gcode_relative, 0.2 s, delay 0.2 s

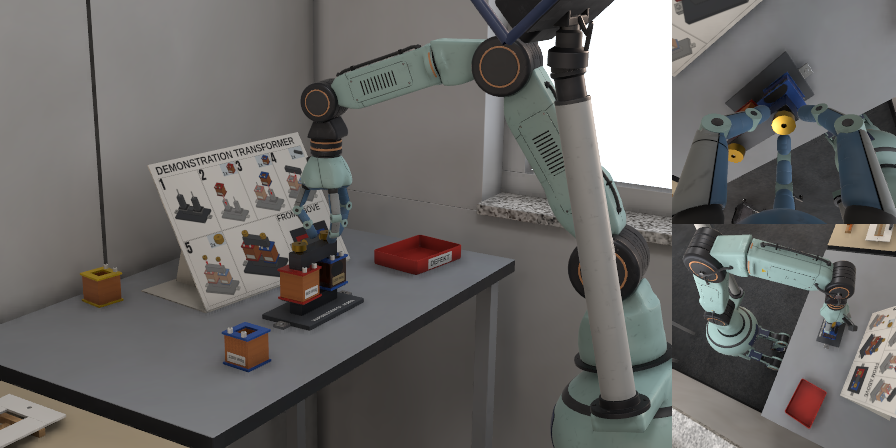R 494 39 145, 0 0 -100, -95 -30 0, 37, tips 0 -27 147, 23 14 147, -23 13 146. Base. Camera -474 1721 717, 47 -84 -28, -87 -49 -1

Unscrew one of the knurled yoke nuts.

G91 G1 X0.0 Y0.0 Z0.0 A0.0 B0.0 C0.0 S27.7
M100 (thumb) 0.0 5.4 0.0
M100 (index) -3.6 -3.2 -0.1
M100 (middle) 4.6 -2.0 -0.1
